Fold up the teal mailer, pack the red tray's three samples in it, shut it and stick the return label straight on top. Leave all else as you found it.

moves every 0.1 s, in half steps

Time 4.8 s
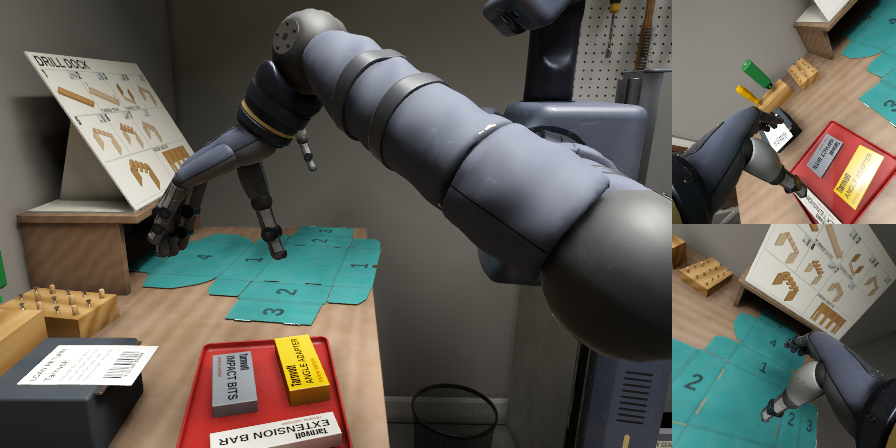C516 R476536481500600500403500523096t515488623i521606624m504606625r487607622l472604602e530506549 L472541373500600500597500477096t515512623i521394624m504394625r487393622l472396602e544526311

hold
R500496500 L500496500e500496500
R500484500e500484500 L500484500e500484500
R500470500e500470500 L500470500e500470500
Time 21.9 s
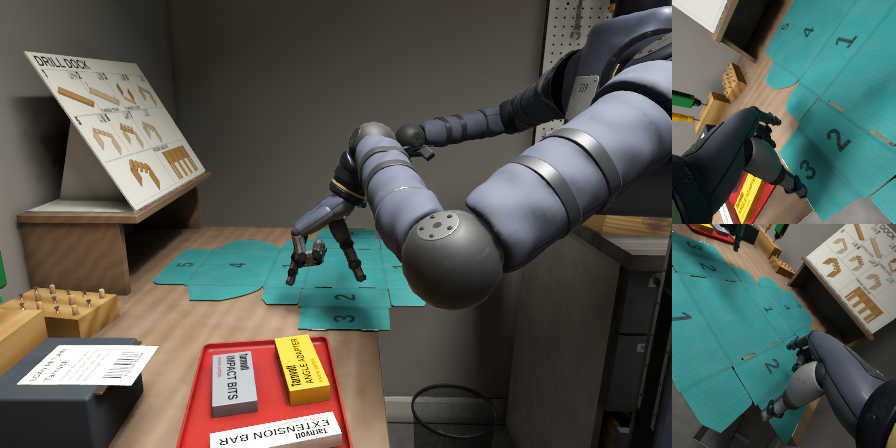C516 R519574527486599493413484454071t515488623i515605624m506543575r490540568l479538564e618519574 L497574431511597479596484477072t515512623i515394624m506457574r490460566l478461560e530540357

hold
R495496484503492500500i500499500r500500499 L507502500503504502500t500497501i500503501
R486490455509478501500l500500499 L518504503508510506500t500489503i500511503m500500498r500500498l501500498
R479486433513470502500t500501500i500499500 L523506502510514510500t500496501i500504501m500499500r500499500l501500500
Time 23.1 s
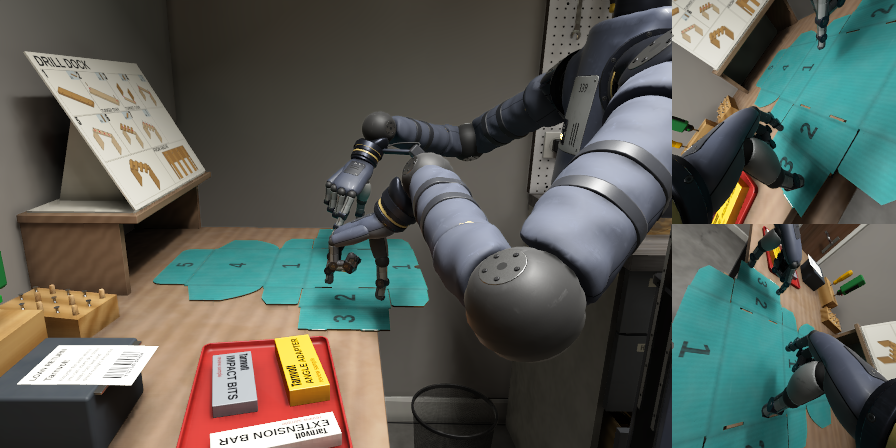C516 R508571492484598508453500412065t515492624i515601625m506543575r490540567l478539560e586534561 L510578433490599501586509449054t515501624i515407625m506457574r490460566l478461559e542544341

R497558483t500508502i500492502m500500498r500501498l501500498 L526508504510516510500t500496501i500505501e522496469
R500562497499498502500t500502501i500498501m500500499r500500499l501500499 L526508504510516510500t500484501i500517501m500500498r500500498l501499499
R502546501t500506501i500494501m500500498r500500498l501500499 L525508503511514508500t500497499i500503497m500500501r499500500l501500500
R502526501t500511502i500489502m500500497r500500497l500500498 L525508503513514509500t500500496i500500492m500500501r500500501
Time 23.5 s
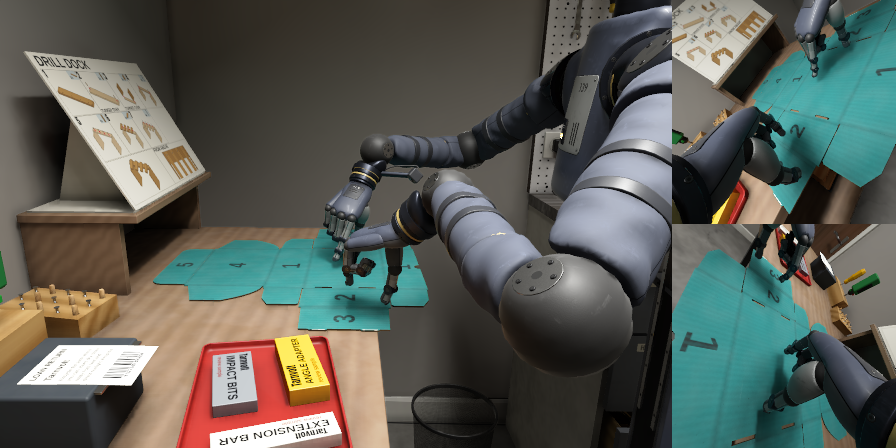C516 R507582492483598508455500411054t515499626i516592627m506543573r490540565l479539559e586539558 L515580434483598510578520441039t516492624i515418624m506457574r490460565l479461559e547543334

R501512498t500517502i500484502m500500497l501500497 L526508502513516509500t500501492r500500501
Rt500512501i500491500m500500497r500500497 L524508500510516510500t500491499i500506501m500500499r500500499
R500502500t500507500i500495500m500500497r500500497l501501498 L523510502510516510500t500501499i500500498m500499500r500499500
Rm500500497l500500498 L525510503513516509500t500499495i500502493m500499500r500500501
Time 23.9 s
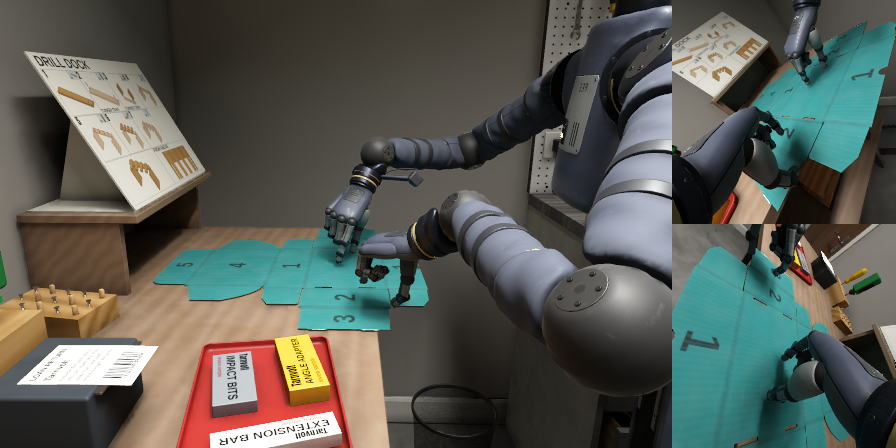C516 R507584491483598508455500411033t515514627i516580628m506543569r490540561l479540555e587539558 L520582435478595521568531434038t516490621i515418619m506456574r490460566l479461559e553543328

Rt499480497i499520497m500500505r500501504l500500503 L523508502513514509500t500502493m500500501r500500501
Rl500500505 L520508502510514510500t499498492i500502493
Rt500484497l500500503 L520508502509514509500t500497493i501503494
Ri500505499r500500502l500500502 L516506502508510506500t500495493i500504495
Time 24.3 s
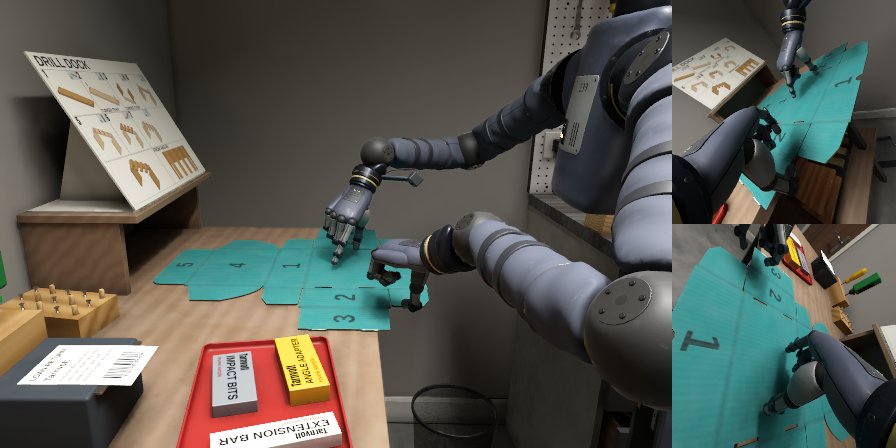C516 R507584491483598508455499411062t515494625i515599626m506543574r490541565l479539559e587539558 L525583436474591531559540430033t516487611i516421609m506456575r490460566l479461559e559543324

L512504501506506505500t500495497i500502500m500500499
L507502500503504502500t500493500i501506499m500500497r500500497l500499498
Lt500499498i500500499m500500499r500500499l500500501
L500500500t500497499i500502499l500500499
Lt501502498i500497500m500500501r500500501l500500501
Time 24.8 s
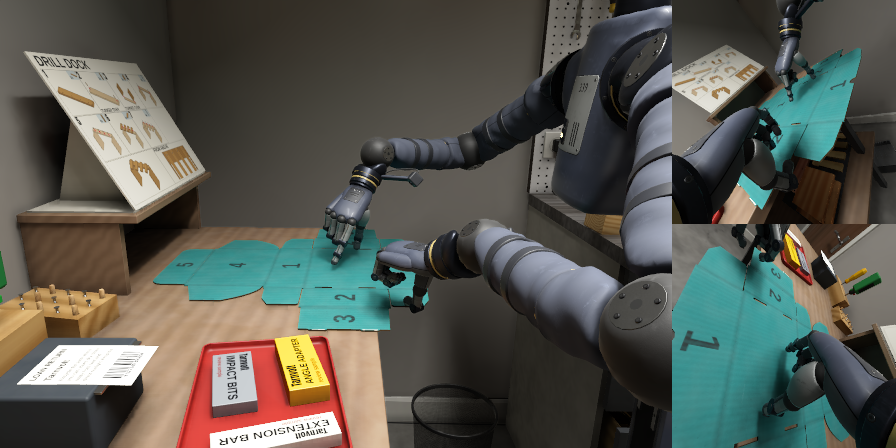C516 R507584491483598508455499411063t515493624i515600625m506543574r490540566l479539560e587539558 L526584436473590534556543429026t515481608i516424608m506456574r490460565l479461559e561543323

Lm500500501r500500501
hold
Lt500501500
R500510500 L500514503502502501500
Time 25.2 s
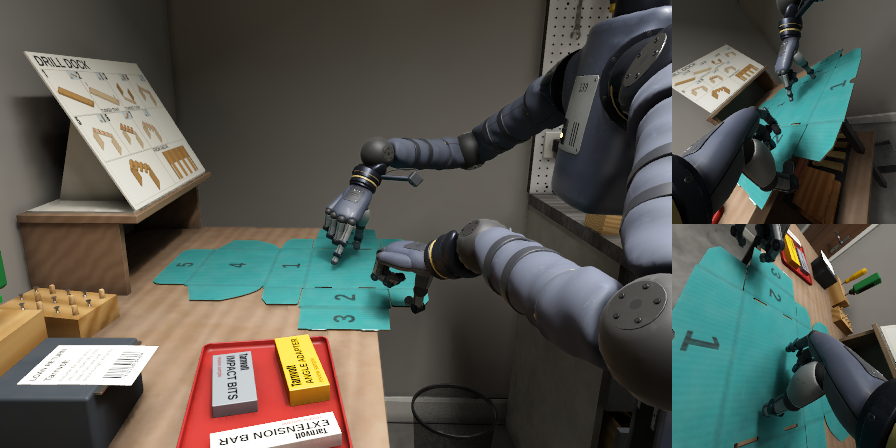C516 R507584491483598508455499411063t515493624i515600625m506543574r490540566l479539560e587539558 L526584436473590534556543429029t516483607i516422608m506456574r490460566l479461559e561543323

R500528500 L501538508503502502500
R500534500 L503546512503500502500
R502530501 L502532514
R502534504 L499518519502500501500
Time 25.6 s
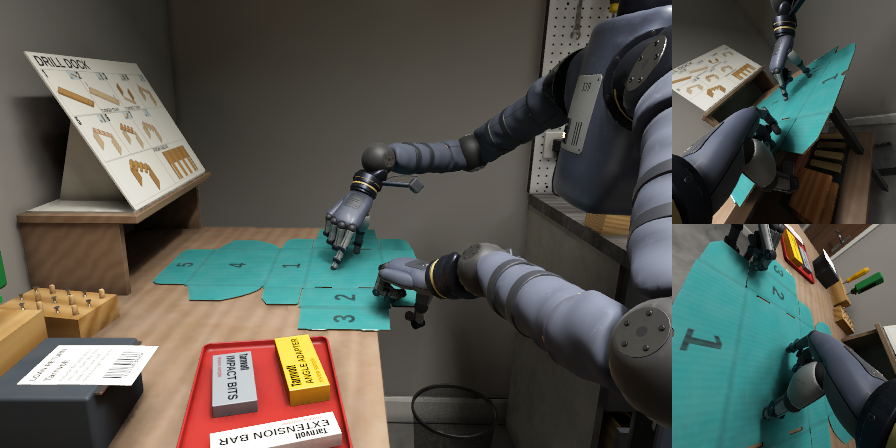C516 R507587491482598508454499411066t513491623i513599626m506543574r490540566l479539560e587541557 L527591439472589536555546430029t516483607i516422608m506456574r490460566l479461559e564548325

Rt502504502 L497506528e488516521
Ri502501500 L495494531495500496500
Rt504505502 L492478529489498492500
Rt502507502i502499501l500500499 L493464527485500487500
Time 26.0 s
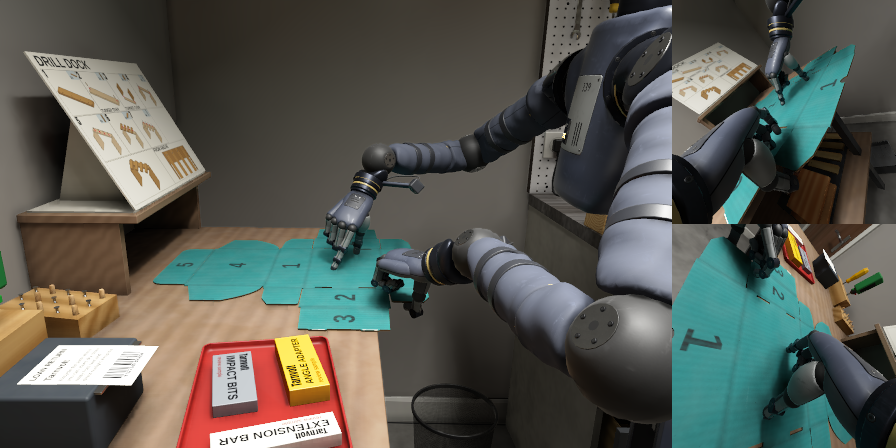C516 R507587491482598508454499411065t513491624i513599626m506543574r490540566l479539560e587541557 L527589445475592531557540428029t516484607i516422608m506456574r490460566l479461559e559550331

Rt502513503i502493502m500500498r500500498l500500498 L493454527480500483500
Rt502521503i502484503m500500497r500500497l501500497 L494452533478500482500
Rt502525503i502480503m500500497 L497460542480502483500
Rm500500497r500500497l501500497 L497470552481502486500
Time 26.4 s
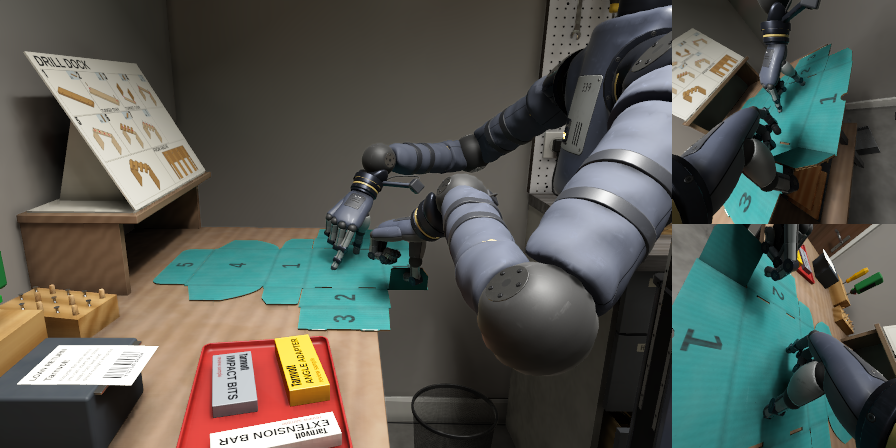C516 R507586490482598508454499411063t513492624i513598626m506543571r490540563l479539557e587541557 L528579452487598517560522423029t516484607i516422608m506456574r490460566l479461559e544548342

Rm500500497r500500497 L497480559485500489500
Rt503522503i502483503m500500497l500500498 L496494564491500491500e461506581
Rt503520503i502485503m500500497r500500497l500500498 L495508565t500499499e476510574
Rt503518502i502487502m500500497l500500498 L495524561e492518563
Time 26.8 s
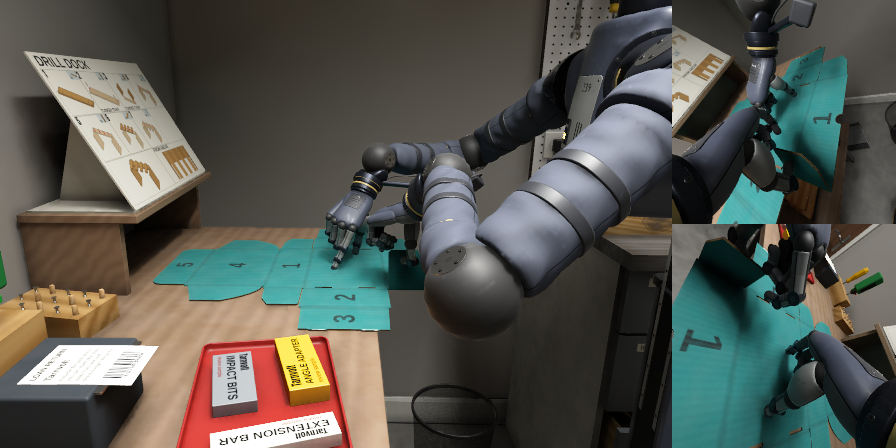C516 R507586490482598509454499411061t512493624i513595626m506543567r491540560l479539554e587541557 L528579465491599512561515422029t516483607i516422608m506456574r490460566l479461559e535549360

Rt503518503m500500497r500500497l500501498 L496538554500498500500e504522550
Rt503518503m500500497r499501498l500501498 L497546542
Rt503517503i502491502m500501498 L496544529500500500500
R501534508501500496500r500501499l500501499 L495528514
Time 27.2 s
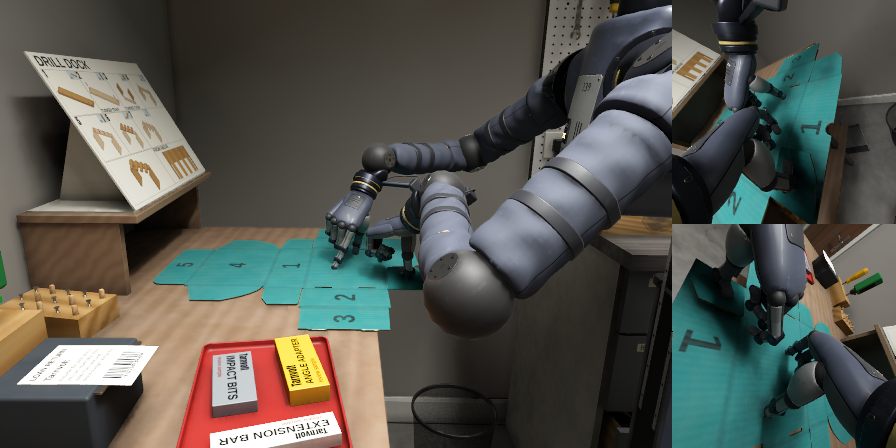C516 R507586490482598508454499411061t512493624i513594627m506544564r490541558l479540552e587541557 L528587472491599511561514422028t516483606i516422608m506456574r490460566l479461559e537554368

Rt503518503m500501499r500501499l500501499 L494498501t501501500
L495466484
L494438461
Ri502490502r500501499 L489430443t500501500
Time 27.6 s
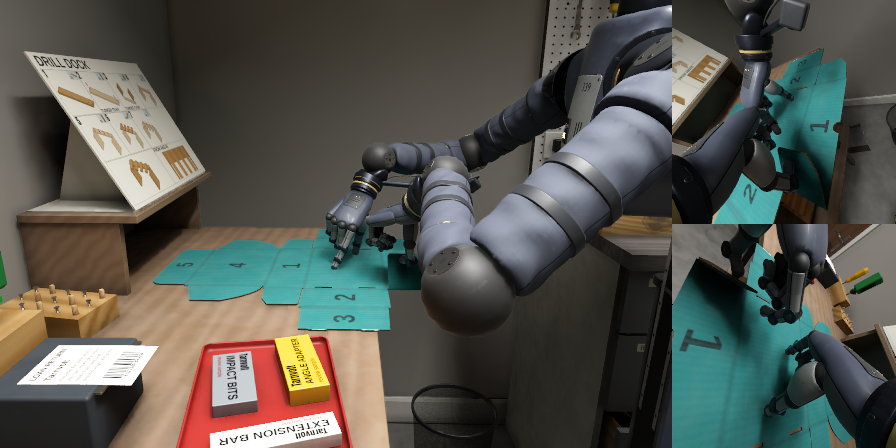C516 R507586490482598508454499411061t512494624i513595627m506545563r490542557l478541551e587541557 L528578466491599512561515422029t517483607i516422608m506456574r490460566l479461559e535551365

L484436429
L471456420497500498500e497450419
L455480416e508448410
L443496415498500496500e522450405
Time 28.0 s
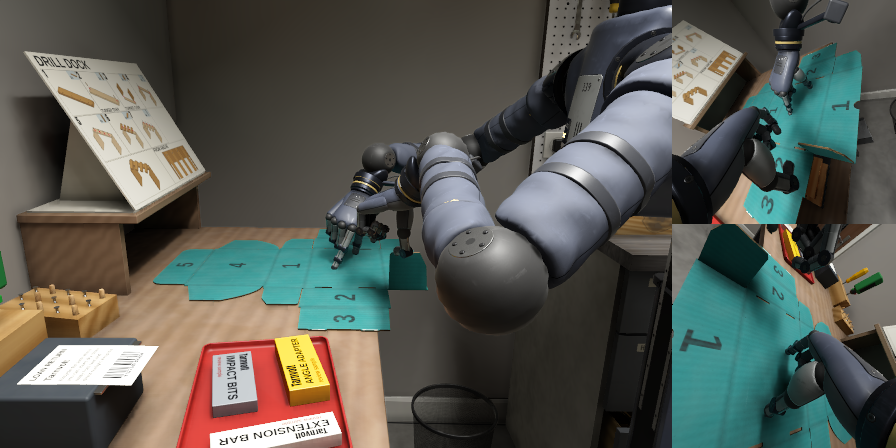C516 R507586490482598508454499411061t512494624i513595627m506545563r490542556l478541551e587541557 L522569448491599510562513422029t516484607i516422608m506456574r490460566l479461559e535541347

L439504414498500496500
L439516417495500496500
L443536422
L445550426497500498500
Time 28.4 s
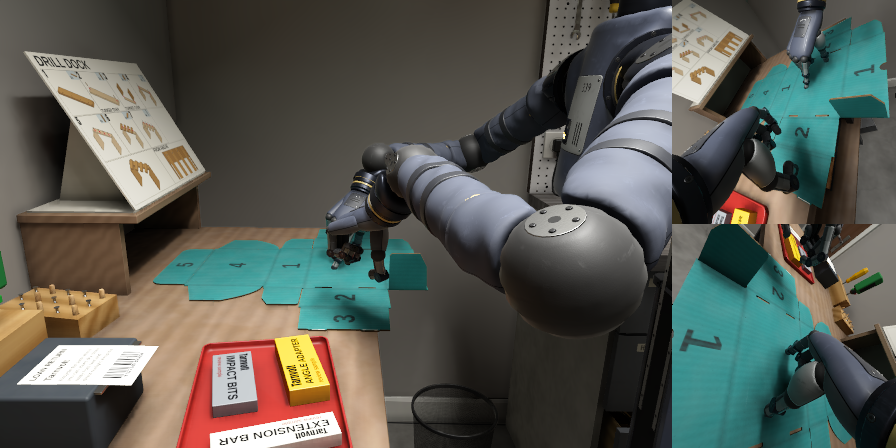C516 R507586490482598508454499411061t512494624i513595627m506545563r490542556l478541551e587541557 L511573431493599508562511422029t516484607i516422608m506456574r490460566l479461559e543532329

L447556427498500496500
L455558440
L466552461498500499500
L478546482
